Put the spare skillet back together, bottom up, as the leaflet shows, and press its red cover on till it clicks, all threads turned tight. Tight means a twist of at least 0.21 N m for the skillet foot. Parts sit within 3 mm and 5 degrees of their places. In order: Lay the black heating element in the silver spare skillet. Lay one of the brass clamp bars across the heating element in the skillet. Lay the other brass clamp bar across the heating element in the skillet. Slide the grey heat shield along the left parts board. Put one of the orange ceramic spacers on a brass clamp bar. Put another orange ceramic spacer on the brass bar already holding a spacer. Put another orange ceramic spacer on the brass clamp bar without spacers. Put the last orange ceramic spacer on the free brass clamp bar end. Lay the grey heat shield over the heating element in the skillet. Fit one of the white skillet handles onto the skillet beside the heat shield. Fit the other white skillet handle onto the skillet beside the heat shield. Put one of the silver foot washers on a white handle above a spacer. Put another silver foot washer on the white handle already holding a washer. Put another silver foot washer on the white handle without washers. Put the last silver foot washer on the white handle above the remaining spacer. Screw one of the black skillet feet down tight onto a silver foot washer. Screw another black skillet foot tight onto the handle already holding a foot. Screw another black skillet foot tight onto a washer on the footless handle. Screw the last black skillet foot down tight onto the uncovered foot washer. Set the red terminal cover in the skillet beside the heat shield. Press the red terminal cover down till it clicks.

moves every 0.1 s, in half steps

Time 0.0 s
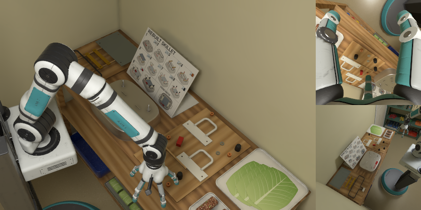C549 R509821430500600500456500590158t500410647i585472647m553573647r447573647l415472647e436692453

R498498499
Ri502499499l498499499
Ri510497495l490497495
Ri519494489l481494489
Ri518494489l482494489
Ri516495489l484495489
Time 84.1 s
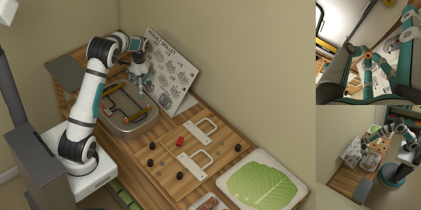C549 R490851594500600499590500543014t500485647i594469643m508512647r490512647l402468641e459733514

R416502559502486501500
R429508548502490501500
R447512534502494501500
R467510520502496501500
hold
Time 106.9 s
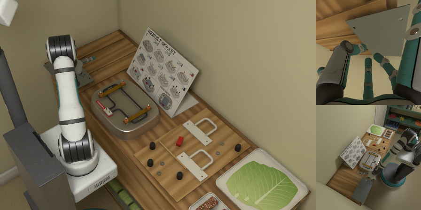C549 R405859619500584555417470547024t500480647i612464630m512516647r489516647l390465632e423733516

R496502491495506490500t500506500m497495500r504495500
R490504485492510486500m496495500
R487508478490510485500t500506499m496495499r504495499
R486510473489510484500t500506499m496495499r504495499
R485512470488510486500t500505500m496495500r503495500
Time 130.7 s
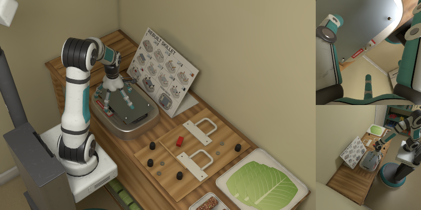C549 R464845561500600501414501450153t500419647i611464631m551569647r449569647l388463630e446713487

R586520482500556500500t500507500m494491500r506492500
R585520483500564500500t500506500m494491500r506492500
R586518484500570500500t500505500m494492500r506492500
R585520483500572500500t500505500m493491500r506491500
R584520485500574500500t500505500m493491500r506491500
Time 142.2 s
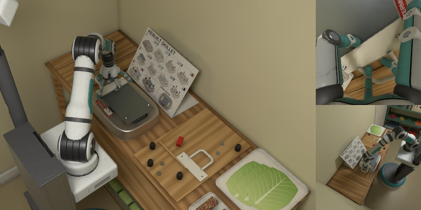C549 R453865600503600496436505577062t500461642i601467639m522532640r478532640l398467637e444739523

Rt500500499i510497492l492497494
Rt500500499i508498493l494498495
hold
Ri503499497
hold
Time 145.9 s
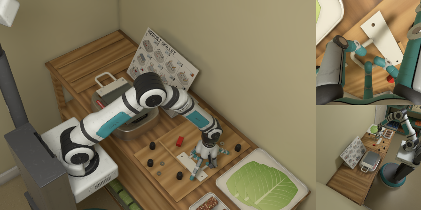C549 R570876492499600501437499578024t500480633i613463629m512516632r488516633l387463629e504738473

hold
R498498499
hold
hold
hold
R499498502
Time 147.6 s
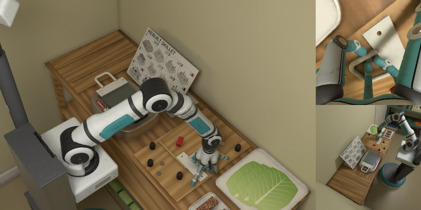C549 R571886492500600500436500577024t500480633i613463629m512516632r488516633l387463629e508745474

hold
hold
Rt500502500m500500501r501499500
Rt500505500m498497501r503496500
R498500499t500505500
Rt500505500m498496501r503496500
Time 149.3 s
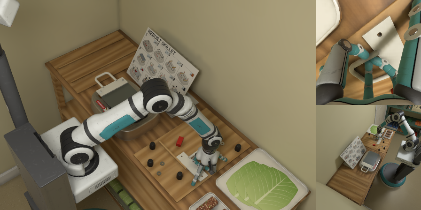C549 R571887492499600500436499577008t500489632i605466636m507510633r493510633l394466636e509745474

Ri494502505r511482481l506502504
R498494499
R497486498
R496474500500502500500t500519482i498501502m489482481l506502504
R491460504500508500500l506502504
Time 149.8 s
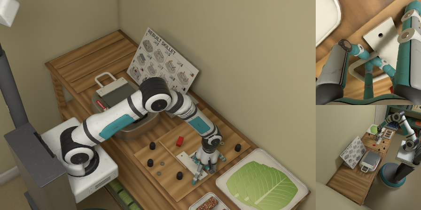C549 R571884492500600500436500577007t500489631i598468641m506511632r494510632l400468640e508743474

R476444513500518500500
R453434523500526500500
R432432536500538500500
R417438546500548500500t500519483i499500500l501500500
R406446551499558502500
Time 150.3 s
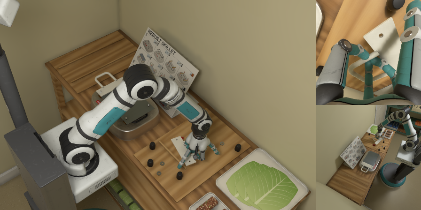C549 R556868500501600500462501593007t500489631i599468640m506510633r494510632l406469643e493729475

R403452553501564503500i498501501m490481480l501500500
R400458554502568501500i496501502r510482481l503501501
R397464555502570501500i495502503
R396468557501570503500t500519484l504501502
R396472557501568503500i496501502
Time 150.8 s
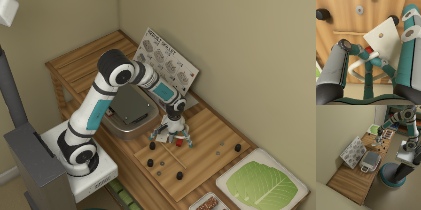C549 R531858514501600500520500598007t500489631i595469643m506510633r494510632l409470644e474717478

R396476557502566501500
R396480557502560501500
R403486553502550501500i498501501m490481479
R413492548502540501500
R432502536501528503500
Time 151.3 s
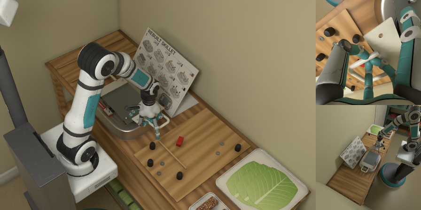C549 R501853531501600499571500570007t500490631i591471645m506511633r494510632l411471645e459713480

R452510525502518501500
R476508513
hold
R499498497
R500498496502500501500
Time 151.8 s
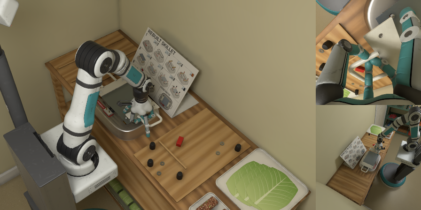C549 R495855535500600499577500564007t500490631i590471645m506511633r494510632l411471645e458713482

R499498497
R498498499
R491504507505498499500t500518485i499500500m491480479r509481481
R485512514508498498500
R480516518508498495500
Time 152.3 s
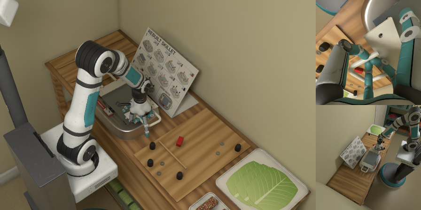C549 R493856537501600502576498565007t500489631i589471645m506510633r494510632l411471645e458713483

R481516519509498493500
R484514516509498496500
R486514512508498498500
R490512505507498497500
R495510501
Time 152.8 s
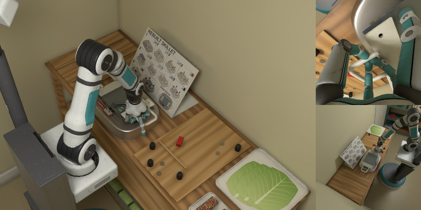C549 R489861542505600509575491566007t500489631i589471645m506510633r494510632l411471645e457714487

R498510499m491479478
R500508500
R501508498
R499508497t500514489m492484484r508485486
R499506497t500505497m497494495r503494496
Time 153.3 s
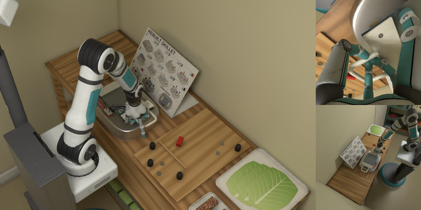C549 R489865542505599509575491566007t500489631i589471645m506510633r494510632l411471645e459716489

R499502497t500499500m501500500r500500501
R500502496r500501500
R499504497t500499499m500501499r500501499
R499504497m500501499r499501499
Rt500497499m501503499r498502499
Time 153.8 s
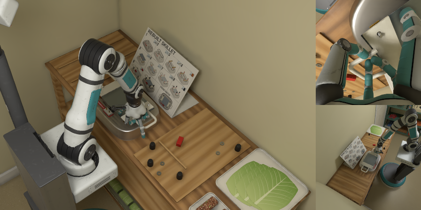C549 R489865542504599510575491566010t500488631i590471644m507512633r493511633l411471645e459716490

Rt500493501i505498497m504505500r496505500l492498496
Rt500493501i512496494m504505500r496505500l487496492
Rt500495501i514495492l482494488
Ri519494486m502502500l487496491
Rt500499500r499501500l490497492
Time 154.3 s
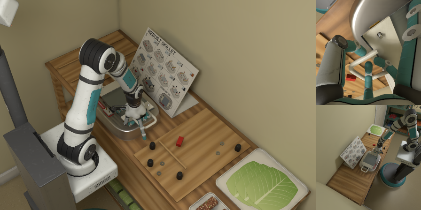C549 R489866542504599509575490566024t500480632i605466636m511517633r489517632l395466635e459717490

Ri508497493m501500500l493498494
R500498496
R501498494
hold
Rl499500499
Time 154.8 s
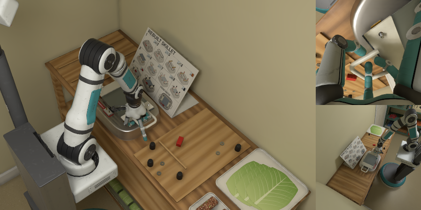C549 R489866542505599509575490566025t500480632i613463629m512517633r488517632l388464629e459716490

hold
hold
R502480492500502500500
R506464483500504500500t500498500m501501500r499501500
R519468457499510502500t500495500m503503500r497503500
R532482431498518503500
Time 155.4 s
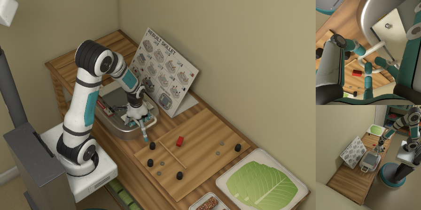C549 R492860535504600508579491561030t500477632i613463629m514518632r487519632l388464629e457713484

R538494420498524503500
R539500416498530503500
R544506412498534503500m500501500
R544510407495538504500
R544514407495540504500
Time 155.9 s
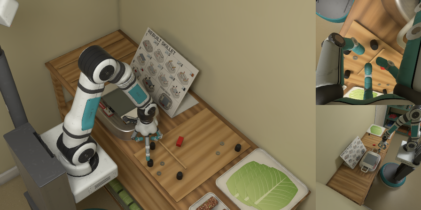C549 R503862511502600505594496534034t500475632i613463629m515520633r485520633l388464629e461712475

R545518410496540502500
R542524411495538501500
R541530413493536503500
R539536419496532502500
R533542429497526501500
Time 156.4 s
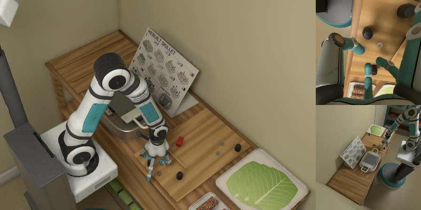C549 R514869490500600502600500503034t500475632i613463629m515520633r485520633l388464629e473715470

R523544451496518500500
R515542472496512500500
R505524487498506499500
R500506496
hold
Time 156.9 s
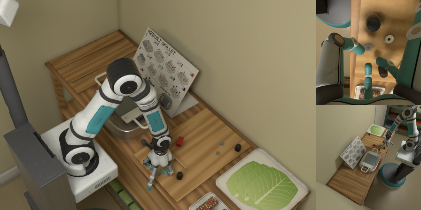C549 R517877482500600500600500493034t500475632i613463629m515520633r485520633l388464629e482720470

hold
hold
hold
R499500502
hold
hold
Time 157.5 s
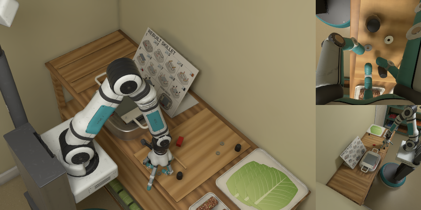C549 R517877483500600500600500493034t500475632i613463629m515520633r485520633l388464629e483720470

hold
R500520496
R501538494
R502538497
R501530498
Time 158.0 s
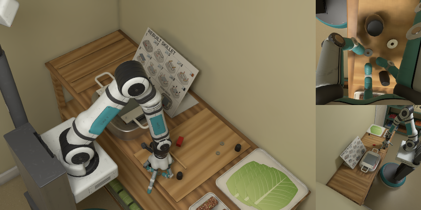C549 R518885482500600500600500493034t500475632i613463629m515520633r485520633l388464629e489724472

R499522497
R498516496
R498508499
R498502499
hold
Rt500501501m500499501r501499501
Rt500504501m498496501r503497501
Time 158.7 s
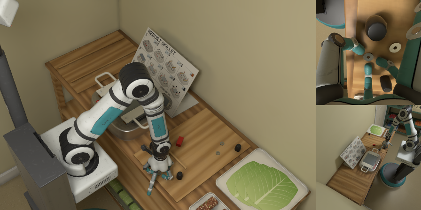C549 R517888482500600500600500493034t500475632i613463629m514520632r485520632l388464629e492727473

hold
Rt500505500m497496500r503496500
Rt500504500m497496500r503496500
Rt500504500m497496500r503496500
Rt500504500m497496500r503496500
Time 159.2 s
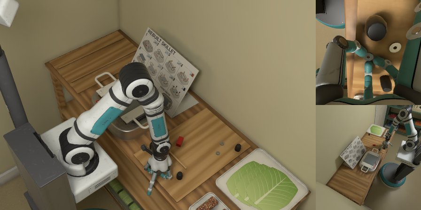C549 R517888482500600500600500493020t500482632i613463629m511514632r490514632l388464629e492727473

Rt500504500m497496500r503496500
Rt500504500m497496500r503496500
Rt500501499m499499499r500499499l500500501
Rt500503497i497501502m498498497r502498497l502501502
Ri494502505l506502505
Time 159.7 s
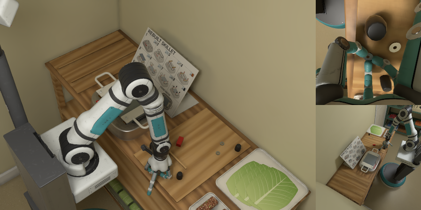C549 R517888482500600500600500493016t500483632i612463630m509513633r491512633l388464629e492727473

Ri494502505l506502505
Ri494502505l506502505
Ri494502505l506502505
Ri494502505l506502505
Ri494502505r502498499l506502504
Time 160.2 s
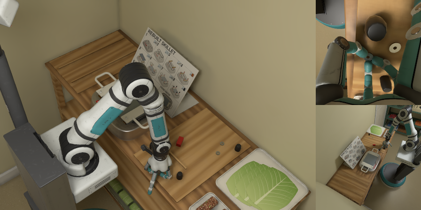C549 R517888482500600500600500493016t500484632i607465634m509513632r491513632l396466636e492727473

R499500497l507502504
R499494497l506502504
R499484497l506502503
R498472499
R494462506499496502500
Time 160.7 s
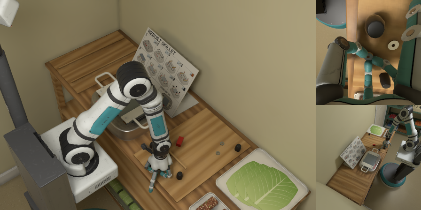C549 R518884482500600500600500493015t500484632i602466638m509513632r491512632l406470642e489724472

R483448520499488502500
R471436541500482500500i499501501m499498499r502498498
R457434563500474500500
R446438577500466500500
R441446586500462500500t500502499i500500499
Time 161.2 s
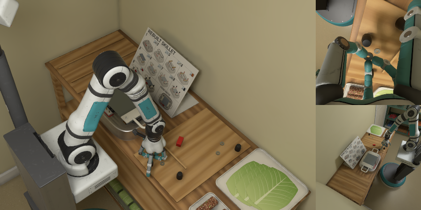C549 R509868496500600500599500514015t500484632i601467639m509513632r491513632l407470643e470714473

R438456591502458501500
R437464593502456501500
R438468591501458503500i496501503r502497498
R437472593501460503500t500503498i493502504
R439478594502462501500
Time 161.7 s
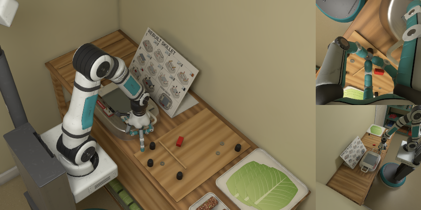C549 R491858522501600499586500551015t500484632i598468641m509512632r491512632l407470643e456711477

R441486591502468501500i498501501
R446494582501474503500i498501501m499498499
R457504563502482504500
R472512544503488502500
R485510521502494501500
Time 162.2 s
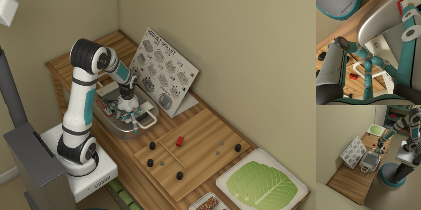C549 R479857541500600499573500568015t500484632i594470643m509512632r491512632l407470643e453713486

hold
hold
hold
hold
R496506507
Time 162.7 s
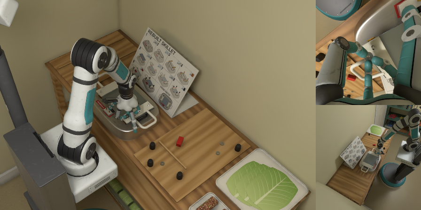C549 R478858543500600500572500569015t500484632i593470643m509512632r491512632l407470643e453714487

R492512514
R493514512
R494512506
R497510501
R499510497
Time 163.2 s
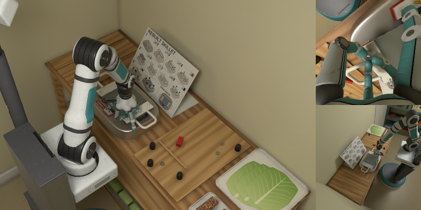C549 R476862546500600500572500569015t500484632i593470643m509512632r491512632l407470643e454716492

R499508497
R501508498
R501510498
R499510497t500502499r502498498
R499506497t500501500m500499500r501499500
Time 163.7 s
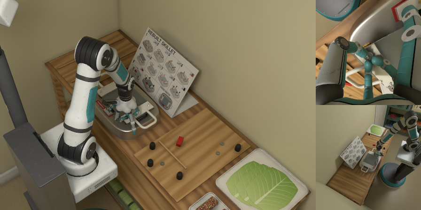C549 R476865546500600500572500569015t500484632i593470643m509512632r491512632l407470643e455717494

Rt500499500m500501500r500501500
Rr499501500
Rt500499500m501502500
Rt500496500i508497495m503504500r497504500l492497495
Rt500495500i513496492m504505500r496505500l489496493
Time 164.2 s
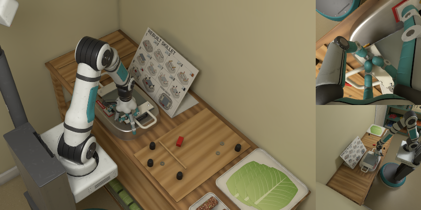C549 R476865546500600500572500569017t500483632i593470643m510513632r491513632l407470643e455718494

Ri515495490l485495490
Ri511496491r497504500l488496492
Ri508497494r498503501l491497493
hold
Ri503499497
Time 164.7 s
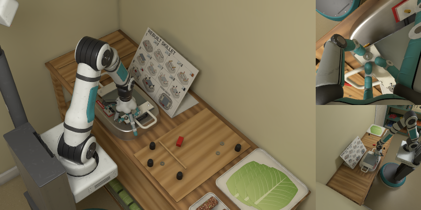C549 R476865546500600500572500569028t500478632i611464631m513518632r487518632l389464631e455717494

Rl498499498
Ri501500499l498499498
hold
Rr499502502l496499496
Ri501500500
R500498496
Rr498501502
hold
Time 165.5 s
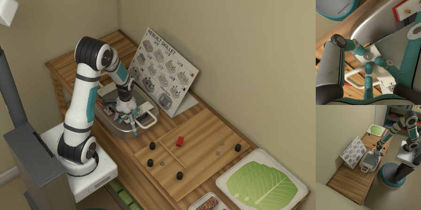C549 R476865546500600500572500569029t500478632i613463629m513518632r487519633l390464631e455717494

hold
hold
R506480494r498500501
R517460491500504500500t500498500m501502500r497502501
R547460484500508500500t500497500r499502499
R580472476500512500500m501502500r500501499
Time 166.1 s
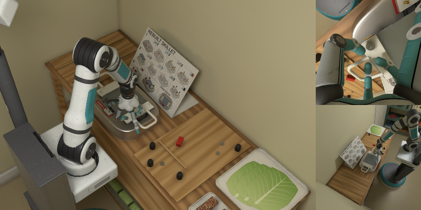C549 R481859544500600500574500567032t500476632i613464629m514519632r485520634l390464631e455715489

R603486468500516500500
R612496465500520500500
R614504466501524498500
R612508465499526497500
R610510464498526499500
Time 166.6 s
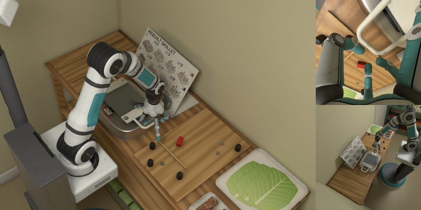C549 R512858536500600500586500551034t500475632i613464629m514520632r485520633l389464631e468718487

R609512465498526499500
R604514467501526498500
R600516469501526498500
R604518467499528497500
R609520465499530497500
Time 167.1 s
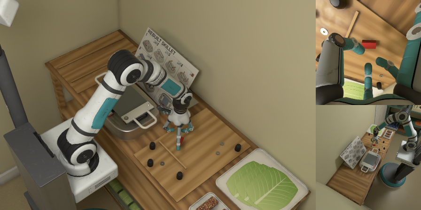C549 R541863527500600500596500527034t500475632i613464629m514520632r485520633l389464631e484726486

R612520465500528500500
R611522466500526500500
R611526466499526497500
R608528467499522497500
R600528469501518498500
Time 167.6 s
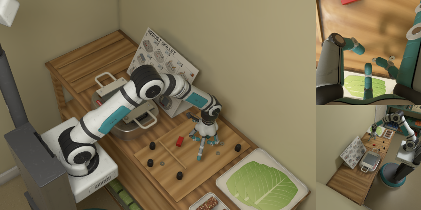C549 R573870517499600500600501502034t500475632i613464629m514520632r485520633l389464631e502742484

R589528472501516498500
R567528477499512497500
R544526485499506497500
R520514493501502498500
R507502497
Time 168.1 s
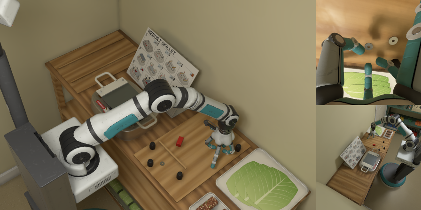C549 R589877512500600500600500493034t500475632i613464629m514520632r485520633l389464631e512755482

hold
hold
hold
hold
R497498501
R495498501
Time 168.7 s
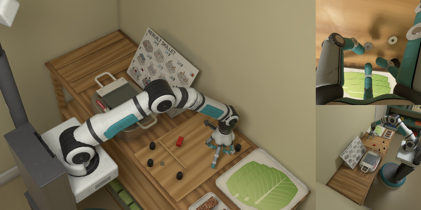C549 R590877512500600500600500493034t500475632i613464629m514520632r485520633l389464631e512755482

hold
hold
hold
R498518499
R498538499
R498540499
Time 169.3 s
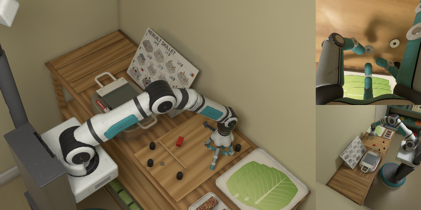C549 R589882513500600500600500493034t500475632i613464629m514520632r485520633l389464631e513757483

R500530500
R500520500
R498514499
R498506499
hold
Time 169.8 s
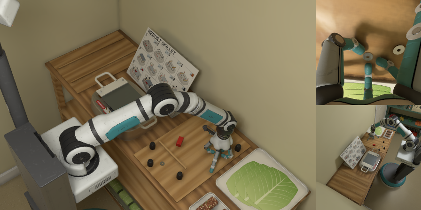C549 R589887513500600500600500493034t500475632i613464629m514520632r485520633l389464631e515761484

R497500498t500502500m499499500r501499500l498499498
Rt500505500m497496500r503496500
Rt500505500
Rt500504500m497496500r503496500
Rt500504500m497496500r503496500
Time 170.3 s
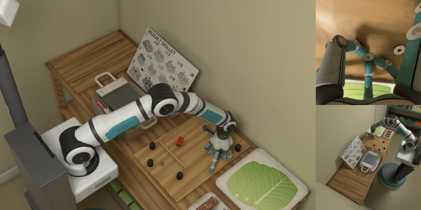C549 R589888513500600500600500493024t500480632i613464629m512517632r488517632l389464631e515761484

Rt500504500m498496500r503496500
Rt500504500m498496500r503496500
Rt500504500m497496500r503496500
Rt500500501m497496500r500500501
Rt500501499m499499499r501499499
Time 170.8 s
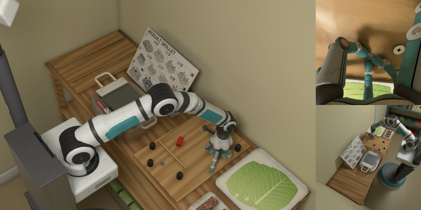C549 R589887513500600500600500493015t500484633i613464629m509512633r491513633l389464631e514761484

Rt500503497i497501503m498498497r502498497l501501501
Ri494502506l504502504
Ri493502506l506502505
Ri493502506l506502504
Ri494502505l505501504
